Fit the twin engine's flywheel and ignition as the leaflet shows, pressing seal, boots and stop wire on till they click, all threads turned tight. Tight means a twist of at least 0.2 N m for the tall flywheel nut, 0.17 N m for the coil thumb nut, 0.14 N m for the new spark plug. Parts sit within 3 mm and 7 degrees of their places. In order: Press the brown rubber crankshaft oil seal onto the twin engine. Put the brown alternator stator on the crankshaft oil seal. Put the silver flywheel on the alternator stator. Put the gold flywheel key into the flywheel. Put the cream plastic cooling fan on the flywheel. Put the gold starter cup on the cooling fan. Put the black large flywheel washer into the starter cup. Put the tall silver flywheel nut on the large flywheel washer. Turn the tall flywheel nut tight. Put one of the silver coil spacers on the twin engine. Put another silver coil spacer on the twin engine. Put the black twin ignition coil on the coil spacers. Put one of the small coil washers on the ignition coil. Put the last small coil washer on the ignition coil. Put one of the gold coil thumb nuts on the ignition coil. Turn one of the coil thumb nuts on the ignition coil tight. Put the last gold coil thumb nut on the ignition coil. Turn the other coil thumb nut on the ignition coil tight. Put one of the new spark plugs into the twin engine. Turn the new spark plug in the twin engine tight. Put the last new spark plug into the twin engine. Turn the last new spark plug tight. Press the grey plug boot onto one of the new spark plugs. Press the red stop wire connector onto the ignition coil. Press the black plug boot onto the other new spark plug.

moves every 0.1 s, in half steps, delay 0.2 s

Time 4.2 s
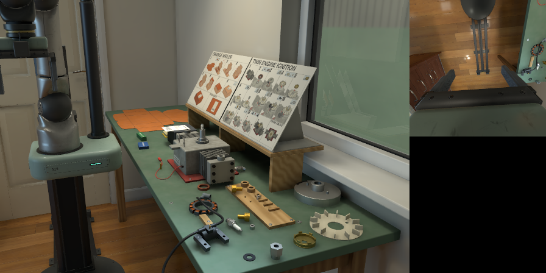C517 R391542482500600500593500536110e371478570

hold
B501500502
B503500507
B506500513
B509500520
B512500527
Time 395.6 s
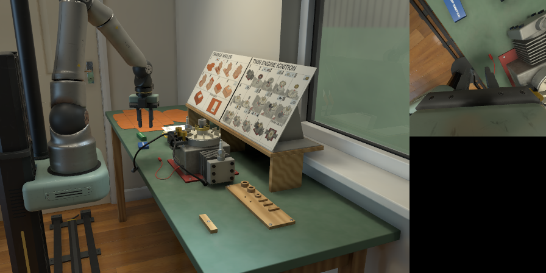C517 R441601614500600500600500492033e399481562

B500455500
B501467500
B501483500
hold
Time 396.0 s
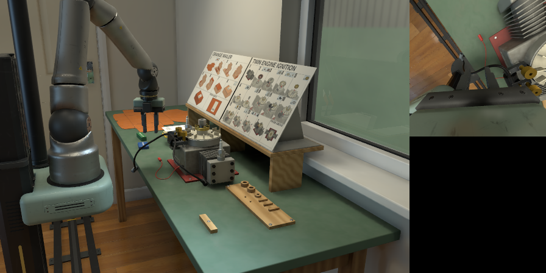C517 R449601594500600500600500492033e407481542

hold
hold
hold
hold
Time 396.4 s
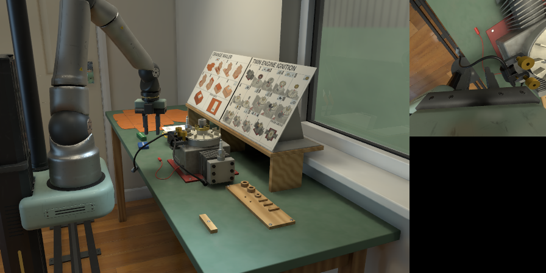C517 R450601590500600500600500492033e409481538

hold
hold
Re508498496
hold
R498500500498498500500e512500494
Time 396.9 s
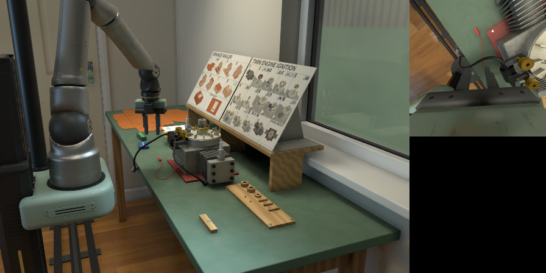C517 R450601590500600500600500492033e409481538

R488504500494482504500
R480506498486464508500
R466508498478446510500
R458510496472430512500
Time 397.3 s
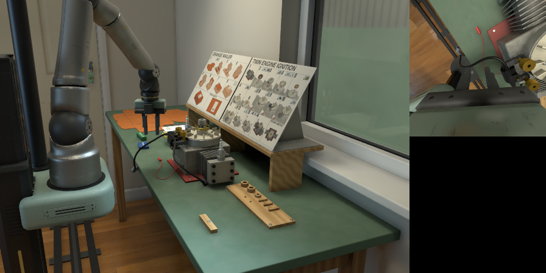C517 R449602590499600498600501498033e411481538

R460514496468424512500
R464518498468424510500
R468524498466424504500
R474526498466424498500
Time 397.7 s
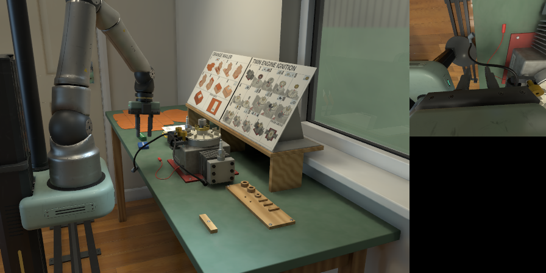C517 R441604589498597476589513544033e411484546

R476528500466424496500
R480528502466424492500
R482528504468424488500
R480528508470424484500
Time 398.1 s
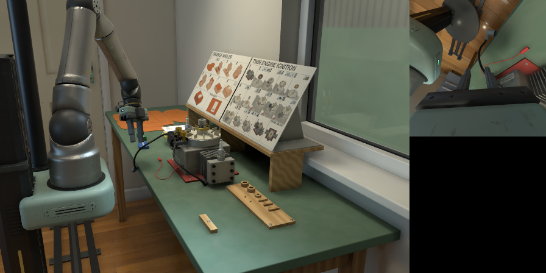C517 R435609589518588456551530581033e406490558

R482528510474424478500
R480528512476422476500
R480526514478422474500
R480526518484424470500
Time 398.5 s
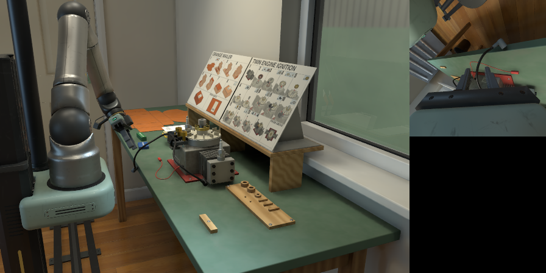C517 R431616590554573458505547588033e393497566

R478526520488424468500
R474526522490424468500e416548510
R476526522492426468500e444552522
R480530522494434472500e468558536
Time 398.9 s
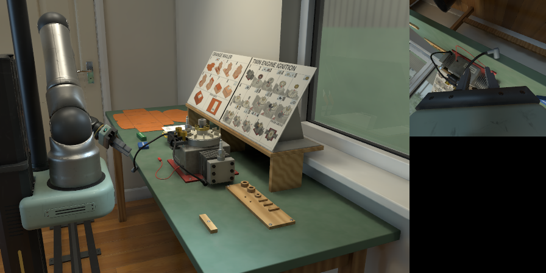C517 R426622594584553491469562572033e374505569

R496536518498458484500e480556536
R512536512500484494500e480546526
R514522506e484526512
hold
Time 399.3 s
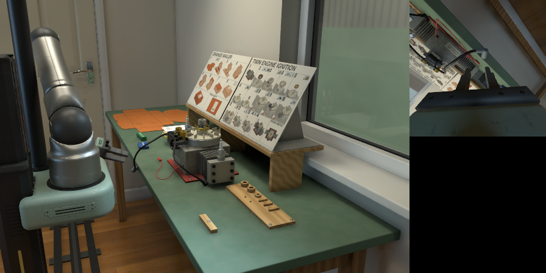C517 R423629599588536530453573551033e365517576

hold
hold
hold
R500516496510506500495e502522516
R504532494520514498500e498544528
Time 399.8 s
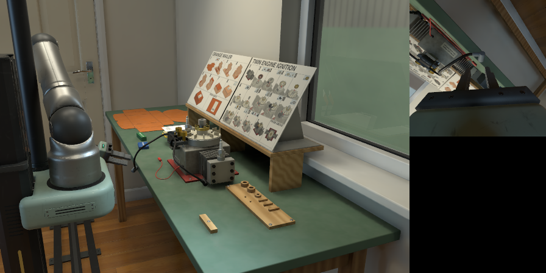C517 R424631599588535531453573550033e363521577

R518532500516512498500
R530524506508506500500
R532516508504502500500
R526510506
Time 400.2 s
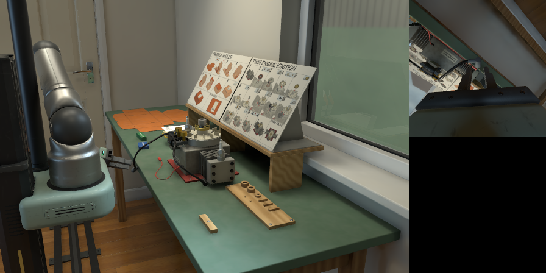C517 R426636599591532528457568560028e363528582

R514506504
hold
R500500500
hold
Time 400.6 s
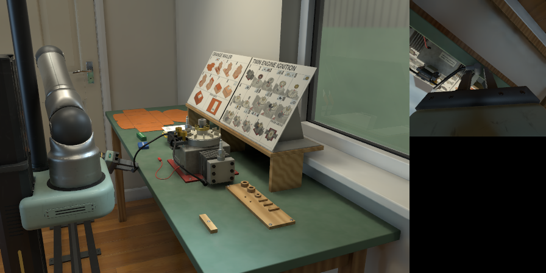C517 R432639600591531528458567562028e365531584

R500500500500500500479
hold
hold
hold
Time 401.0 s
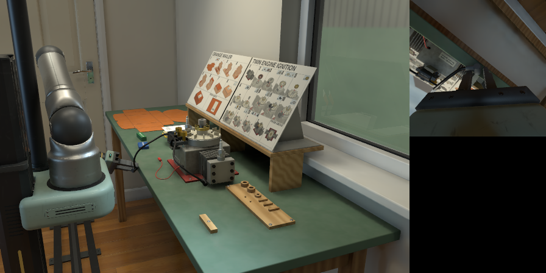C517 R432639600591531528458567561015e365531584

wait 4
R500498502
hold
hold
hold
R494478498
R490454498500502502500
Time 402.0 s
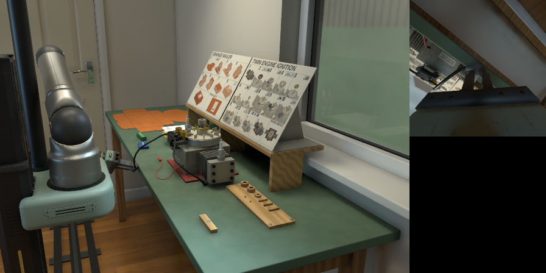C517 R432639601591531528458567562015e365531584

R498442498498508506500
R514444502498518514500
R532454506494540532500
R544464510492560548500
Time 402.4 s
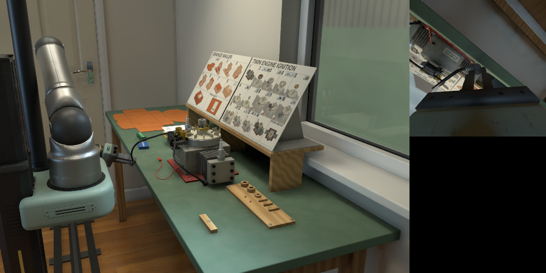C517 R431630600591533525458566562015e368521580

R548468514494568556500
R546468516496570558500
R544466520502570558500
R542464524508570558500
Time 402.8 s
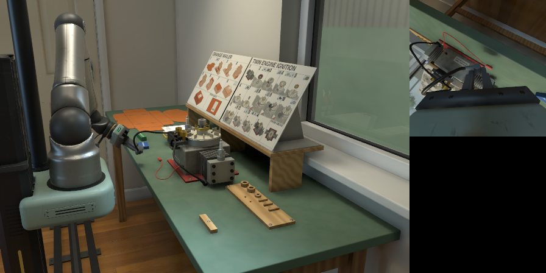C517 R439622602578561489466557575015e392503573

R540464526514570558500
R540462530518570556500
R540460532524568554500
R540460536530568552500
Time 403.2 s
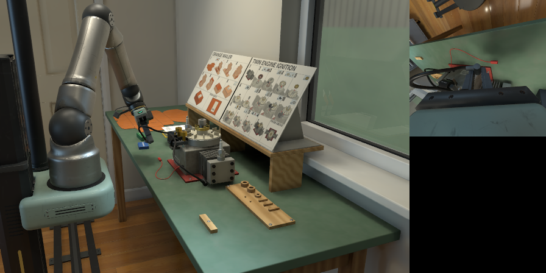C517 R448614607532587463489542590015e417497567

R542458540536570548500
R546458544538570546500
R548454546542570542500
R552454550548570536500
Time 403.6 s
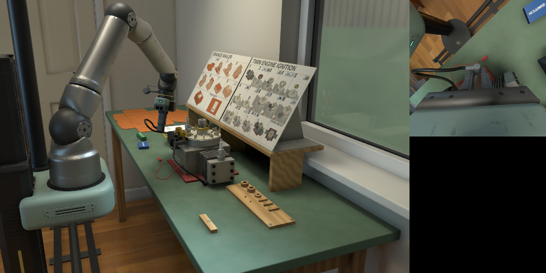C517 R456604615479596480525525594015e436497559

R552452550550570532500
R558454550552572532500
R566468548554570526500
R568486542552566520500
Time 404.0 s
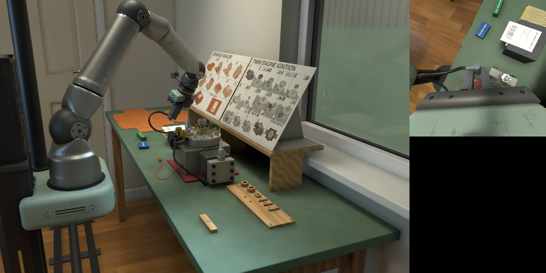C517 R467593626455584530566508575015e447495547

R550514526534546512500
R526534510516524506500
R508526504
R502510500502502500500
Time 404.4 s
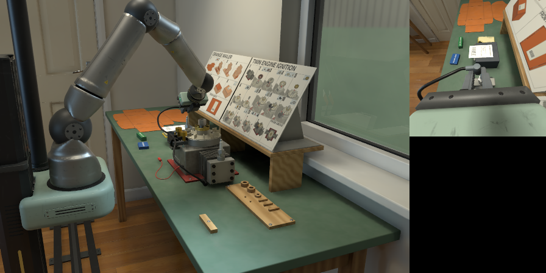C517 R480590634468560573591500540015e455496538

hold
hold
hold
R500500502500502500500
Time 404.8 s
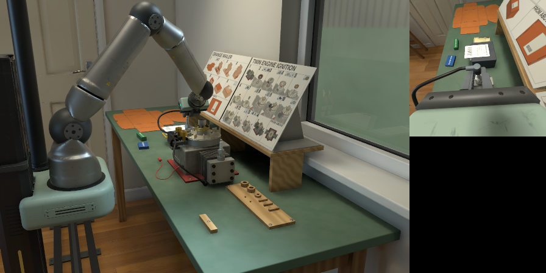C517 R481593635470558576593500537015e458498538

R500502502
R498504502500502500500
R500508500
R500512500
R500512500
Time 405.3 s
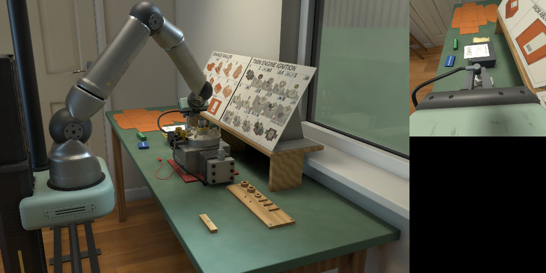C517 R481594635471558576593500535015e458498538

R500512500
R500512500
R502512500
R500512500
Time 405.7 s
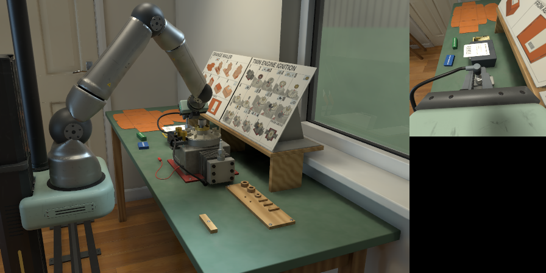C517 R481596635471558576594500535015e459499538

R500512500
R500510500
R500512498
R500514498
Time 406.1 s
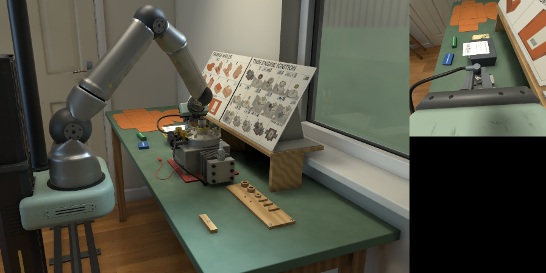C517 R481599635471558576594500535015e460500539

R500518498
R500520498496500500500
hold
hold
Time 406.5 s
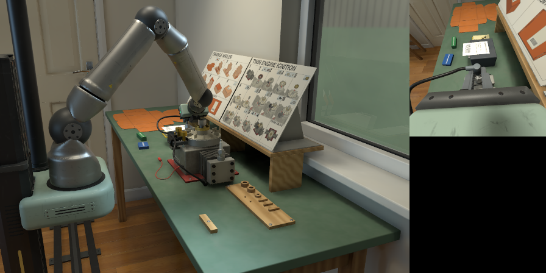C517 R481599635471556577594499535015e462501539

R498508498
R498498498
R498496498
hold
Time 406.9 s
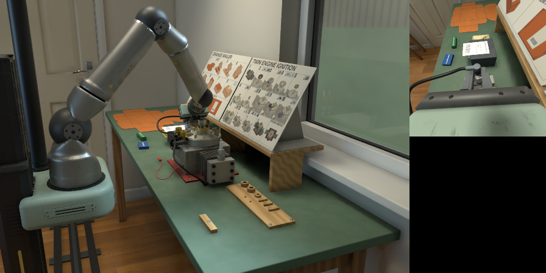C517 R481599635471556577594500535015e462501539

hold
R500500500500500500500
hold
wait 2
R500500500500500500510
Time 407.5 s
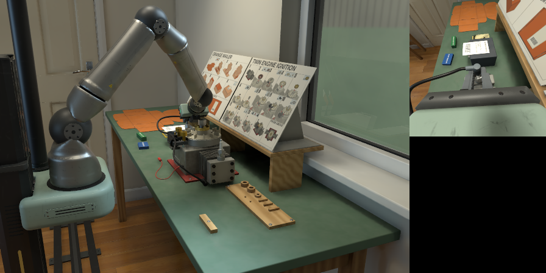C517 R481599635471557577594500535015e461501539

R500500500500500500509
hold
hold
R502494492
R506480476498500500500
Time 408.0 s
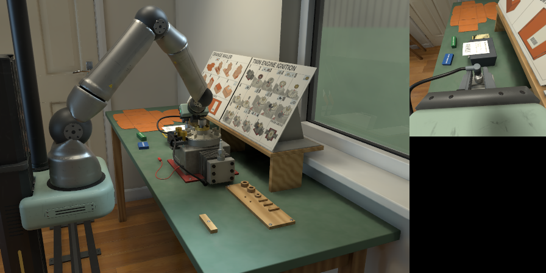C517 R481599635471557577594500535024e461501539

R500466464
R474454462
R454454468
R450464478
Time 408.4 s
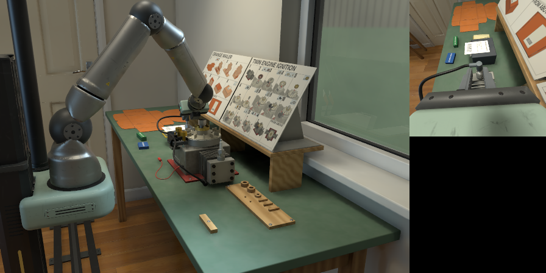C517 R481594630471558576594500535024e458497536

R460480486
R480492494
hold
R500500500
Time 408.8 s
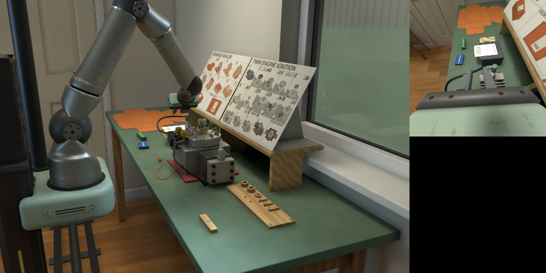C517 R471587625471558576594500535024e448490531

hold
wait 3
R502500500
hold
hold
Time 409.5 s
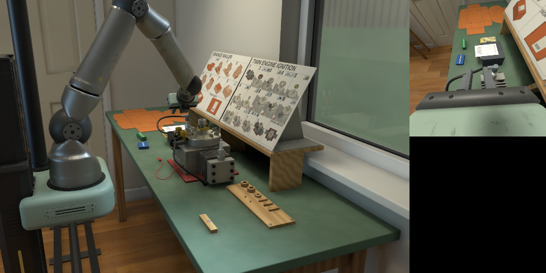C517 R471587625471558576594500535024e448489530

hold
B500497500
B500486500
B500471500
B501458500
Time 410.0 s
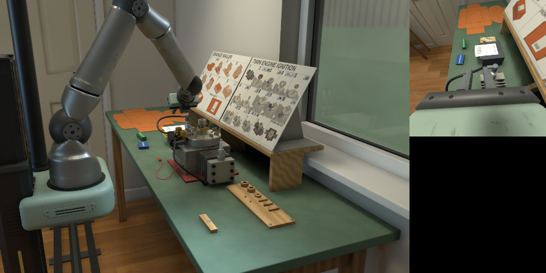C517 R472587624471558576594500535024e448489530

B501453499
B500458499
B501471500
B501488500
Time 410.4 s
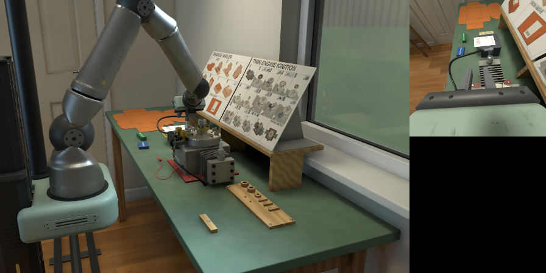C517 R479587607471558576594500535024e454489515

hold
hold
hold
hold
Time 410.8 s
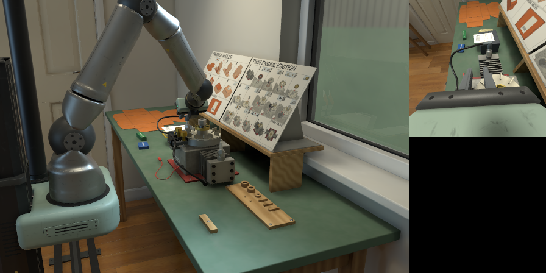C517 R480587603471558576594500535024e457489508

hold
hold
R472508492498502500500
R442518484496506498500
R414526478494510498500
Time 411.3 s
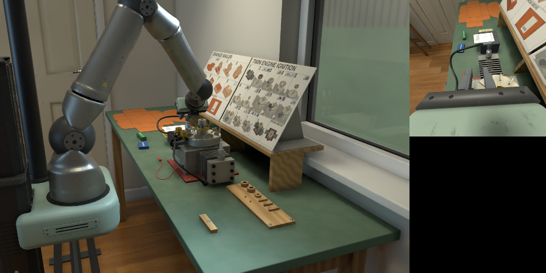C517 R480588603472558576594500535024e457489508

R398534474492512498500
R396544474490512496500
R406554478490512496500
R428576490490512498500
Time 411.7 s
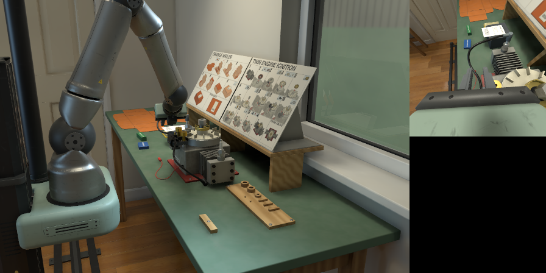C517 R460594597478562575596500527024e448485506

R448596502490512500500
R464610512490512498500
R474608518492512498500
R490582530494508498500
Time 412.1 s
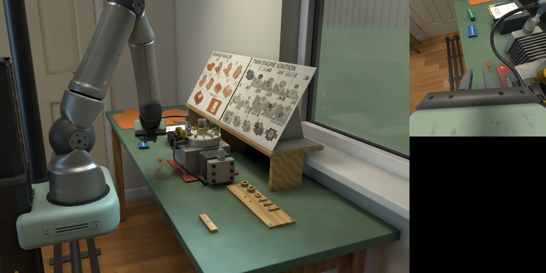C517 R446612596486568572598501519024e448488515

R506548536
R506520522
R504506508
hold
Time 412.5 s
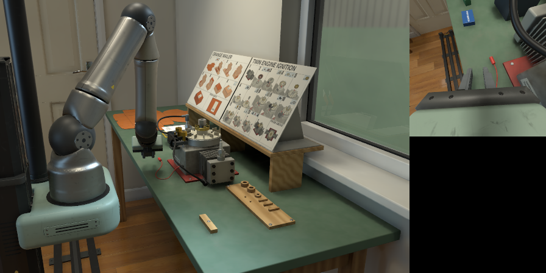C517 R444628602490571570599500514024e452499534

hold
R500498500500500500540
R498500500500500500540
R500500500500500500540
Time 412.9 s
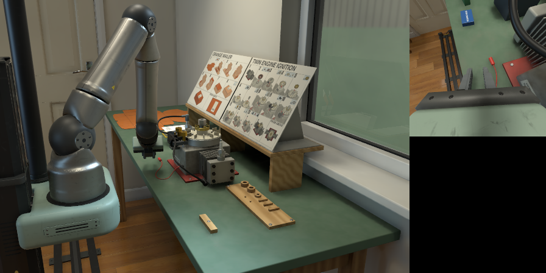C517 R444628602490571570599500514024e453500535

hold
hold
hold
R500502502
